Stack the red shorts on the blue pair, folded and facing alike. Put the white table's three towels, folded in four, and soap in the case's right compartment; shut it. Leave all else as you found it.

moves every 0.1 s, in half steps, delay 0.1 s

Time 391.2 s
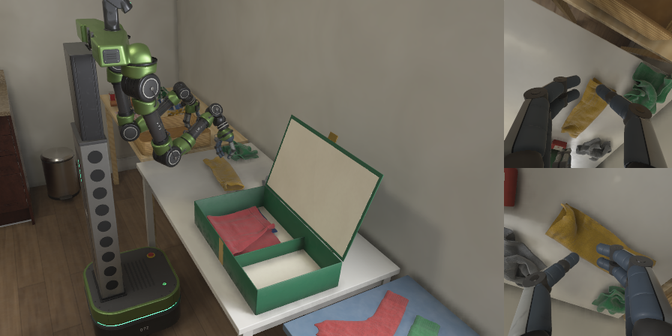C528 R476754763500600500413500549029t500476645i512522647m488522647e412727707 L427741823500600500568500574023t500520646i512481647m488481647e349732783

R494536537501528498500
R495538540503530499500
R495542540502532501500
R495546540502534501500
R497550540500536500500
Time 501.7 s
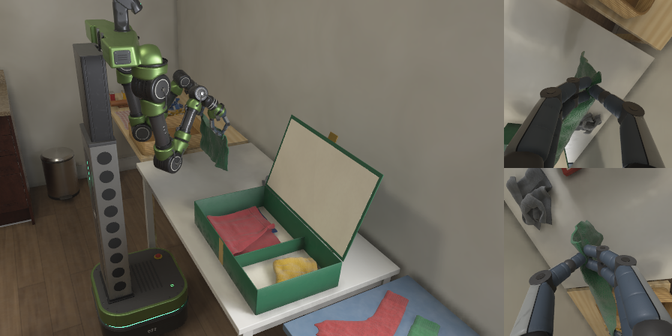C528 R470718753515599508404517476000t500489644i512502645m488503645e415731697 L438718817515598508568483572000t500510644i512497647m488497646e365732782

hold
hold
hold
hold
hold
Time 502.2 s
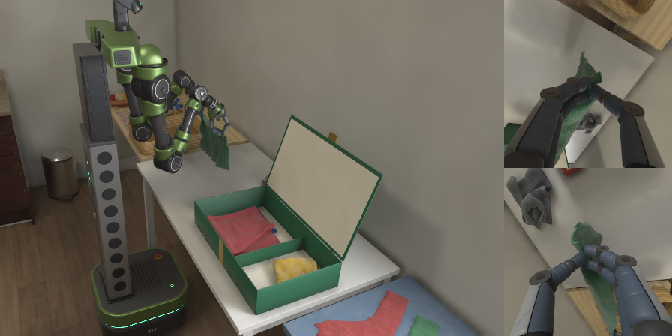C528 R470718753515599508404517476000t500489644i512502645m488503645e415731697 L438718817515598508568483572000t500510644i512497647m488497646e365732782

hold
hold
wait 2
R498500499 L496500498
R495510498500498500500 L495506498499500502500
R494522495499496502500 L491514496
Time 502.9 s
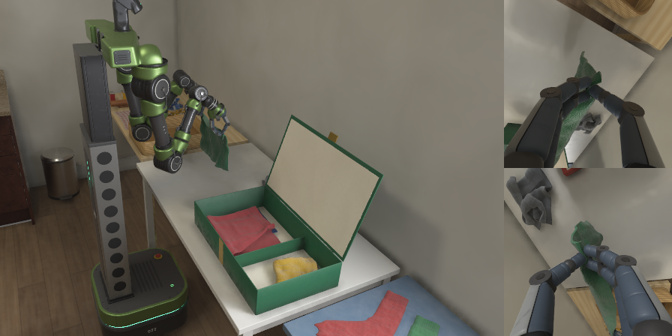C528 R470718753515599508404517476000t500489644i512502645m488503645e415731697 L438718817515598508568483572000t500510644i512497647m488497646e365732782

R493532492498494504500 L490520498498502504500
R494536493498492504500 L490524498498504504500
R495538496497492503500 L494526499498504505500
R497538497497492503500 L496528498
R499540497497494503500 L498528499496502505500
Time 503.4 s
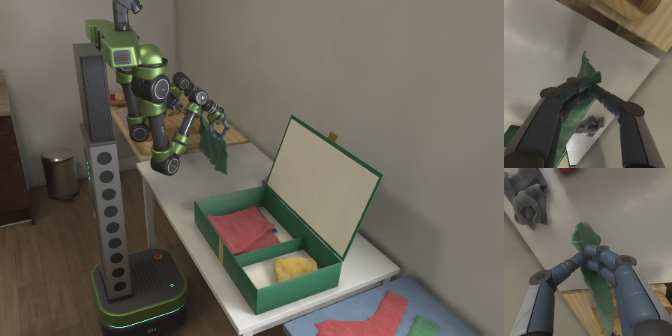C528 R469724752513599507405515472000t500489644i512502645m488503645e412732692 L437722817513599507569486571000t500510644i512497647m488497646e361732781

R503540499498494505500 L502530501496502505500
R511540505498496505500 L508534506497502507500
R522538510498498505500 L519536511497502507500
R531538514497500507500 L530540516497500507500
R539538520497500507500 L540540518497500507500
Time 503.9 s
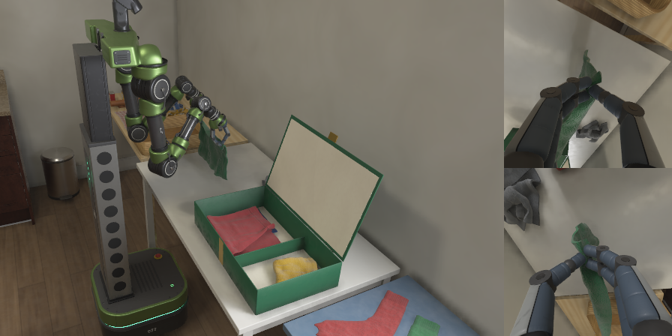C528 R471733753509599505406510468000t500489643i512502645m488503645e410732689 L438729818509600504570491570000t500510644i512497647m488497646e360732781

R543540522497500507500 L542542519498500505500
R541540521498500505500 L542540519498500505500
R542540519498500505500 L539540520498500505500
R540540518 L541538521
R542540519498500504500 L541540521498500504500
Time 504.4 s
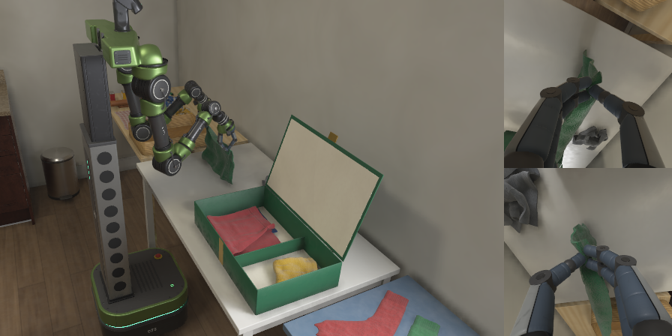C528 R479741757504600502405505468000t500489643i512502645m488503645e414731693 L446738822504600501571496571000t500510644i512497647m488497646e366732783

R541538521498500504500 L541540521498500504500
R539536520498500504500 L539538520498500504500
R539536520498500504500 L539536520498500504500
R538536517 L538534517
R536534517 L536534517
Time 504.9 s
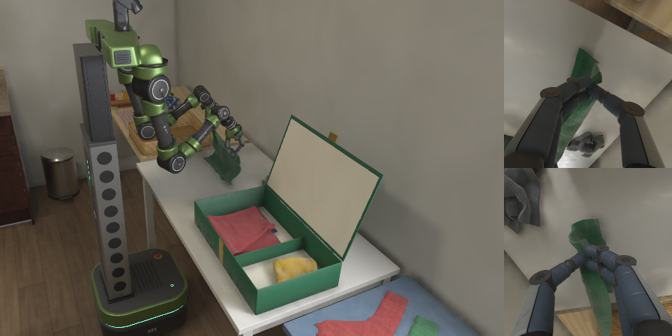C528 R488749762501600501405501468000t500489643i512502645m488503645e419730697 L455746826500600500571500571000t500510644i512497647m488497646e371731785

R535532516 L533532515
R531530514 L531530514
R528528515 L529528513
R526526514 L529526513
R526524514 L525524513
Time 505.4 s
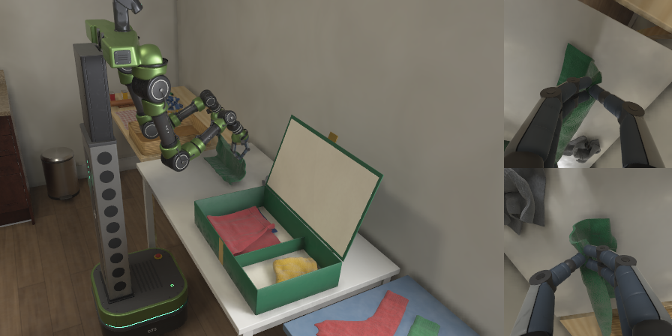C528 R495756765500600500405500468000t500489643i512502645m488503645e423729700 L462753830500600500571500571000t500510644i512497647m488497646e376730787

R525522512 L523524513
R524520511 L523522513
R520520509 L522520510
R515514507 L515512507
hold
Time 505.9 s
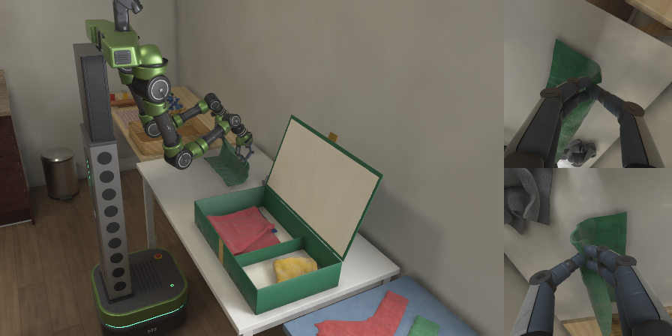C528 R500762768500600500405500468000t500489643i512502645m488503645e426727702 L468758833500600500571500571000t500510644i512497647m488497646e379728789

hold
hold
hold
R494504495 L494504495501502498500
R490508493501498498500 L488510492502502496500
R484512491502498496500 L482514492502502496500
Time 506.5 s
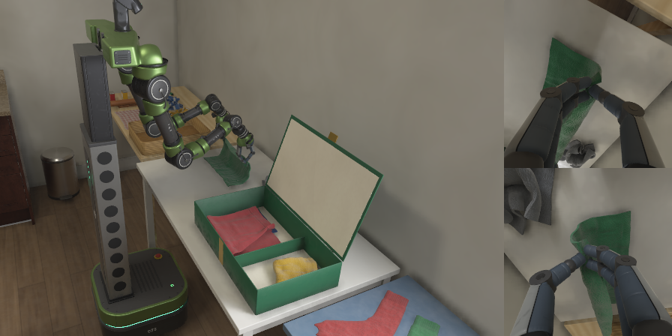C528 R501763769500600501405501468000t500489643i512502645m488503645e426727703 L469760833500600500571500570000t500510644i512497647m488497646e379728789

R483512490 L478514490502502495500
R482514487502498496500 L478514490502502495500
R483516488502498496500 L476518489502502495500
R482518487502496496500 L476520489504504495500
R480520486502496495500 L475522488504504495500
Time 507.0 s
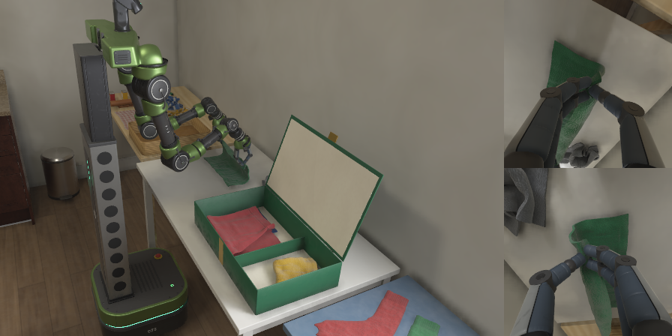C528 R498766767503600502406503467000t500489643i512502645m488503645e422729699 L465763831504600501572496569000t500510644i512497647m488497646e373730786

R477518487 L473522488505504494500
R476520485502498495500 L469524486503504493500
R474522486502498495500 L467524485504502491500
R473524483502498495500 L467526485504502491500
R473524483502498495500 L467526485504502491500
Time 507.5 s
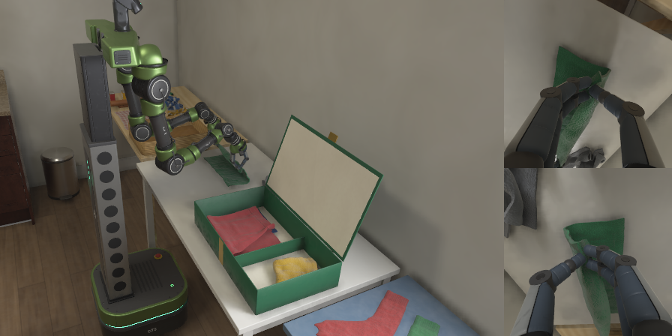C528 R494770764506600503407507465000t500489643i512502645m488503645e417731694 L459768829509600504573491567000t500510644i512497647m488497646e364732783

R473524483502498495500 L465526484504502491500
R473524483502498495500 L465528484504502491500
R473522483502498495500 L467528485506500492500
R472522485502498495500 L469528486506500492500
R475522487502498495500 L473528488506500492500
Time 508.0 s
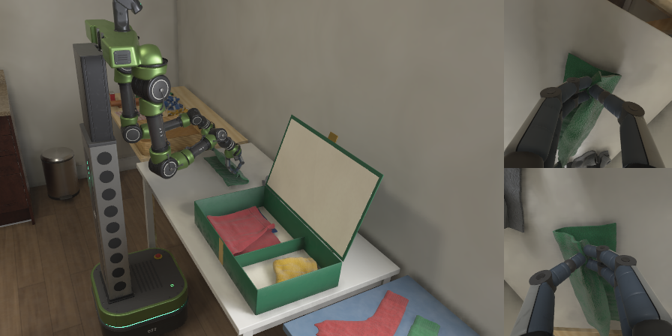C528 R488775761510599505408511464000t500489643i512502645m488503645e411732688 L453774826515599507573484566000t500510644i512497647m488497646e353733778

R477522487502498495500 L473528488505502489500
R479522488502498495500 L477528487505502489500
R481522489502498495500 L478528490505500489500
R484522491502498495500 L483528490504500491500
R488522492502498495500 L486526492504500491500
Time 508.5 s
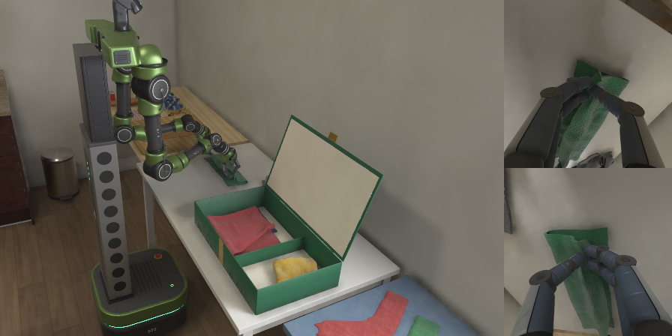C528 R484780759514599507409516463000t500489643i512502645m488503645e406733682 L448780824522597511572476565000t500510644i512497647m488497646e343732774

R493522497502498495500 L491524496504500491500
R496524498502498495500 L495524498503500493500
R498524499502500495500 L496524498503500493500
R498516499 L498516499
hold
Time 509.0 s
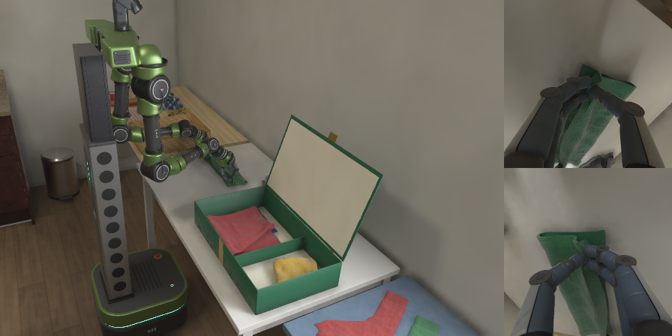C528 R483785758518598509410520462000t500489643i512502645m488502645e404733679 L447785823527595513571471564000t500510644i512497647m488497646e339731773

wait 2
Rt500525486i500480488m500481489 Lt500473484i500524486m500520488
Rt500518491i500488493m500489493 Lt500481489i500515491m500512492
Rt500503498i500505499m500505499 Lt500498497i500497497m500496498
Rt500492502i500516501m500516501 Lt500510501i500485500m500485501
Rt500489502i500518501m500517501 Lt500513502i500483500m500483501
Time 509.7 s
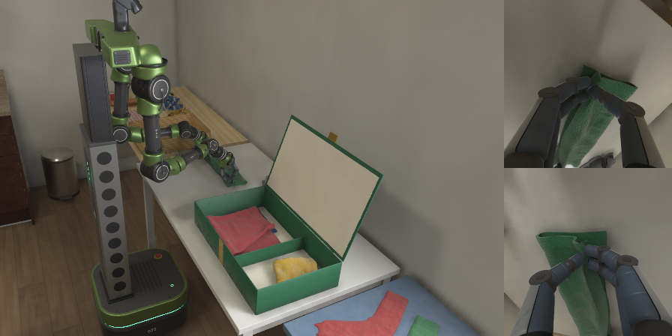C528 R483786758518598509410520462000t500489643i512505645m488506645e404733679 L447786823528595513571470564000t500510643i512495646m488494645e339731772

Rt500487503i500516501m500515502 Lt500514503i500483501m500484501
Rt500494501i500507501m500507501 Lt500506502i500492501m500493501
Rt500499500m500502500 Lt500501500i500498500m500498500
Rt500501500i500499500m500499500 Li500501500m500501500
hold
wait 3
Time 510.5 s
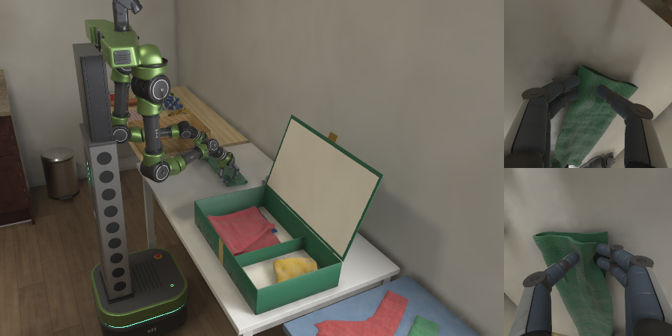C528 R483786758518598509410520462025t500479646i512520646m488520647e404733679 L447786823528595513571470564025t500521645i512479646m488479646e339731772

R488498492 L489496495
R475496487 L480492491
R464494482 L472488485
R461490480 L468482483
R461480480 L465476484
R463472481 L466468487
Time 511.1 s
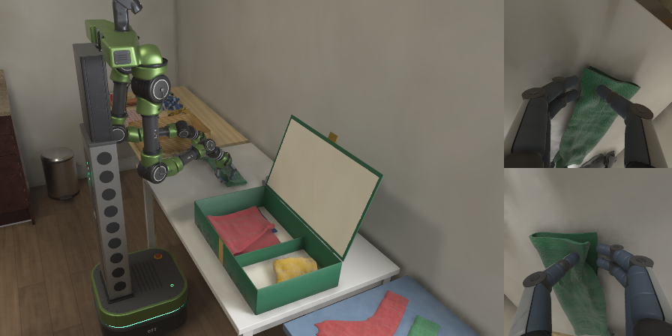C528 R479785756518598509410520462025t500479646i512520646m488520647e401732675 L443784821528595513571470564025t500521645i512479646m488479646e335730771

R475462487499506502500 L471460491498498505500
R485452493499512506500 L476452494495498511500
R496440500499516508500 L481442498493496515500
R498430504500520511500 L484434501493496516500
R498426505499520513500 L488430503492496518500
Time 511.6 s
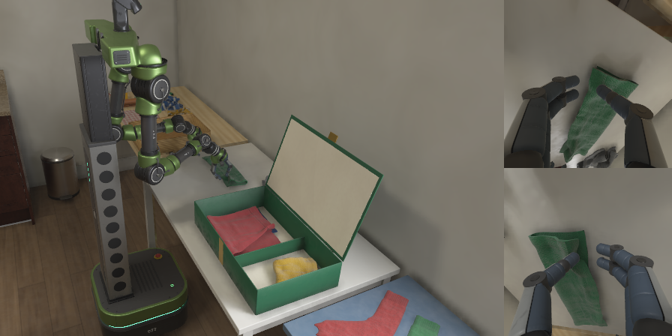C528 R474778753517598508408519466025t500479646i512520646m488520647e399732673 L438777820525596512571473565025t500521645i512479646m488479646e331729769

R496428505499522513500 L489426506492496518500
R497438507497526512500 L490428507491496516500
R499450508498532510500 L491430509492494514500
R501460512499536508500 L492434512492494512500
R504464515499538508500 L493436516495492511500
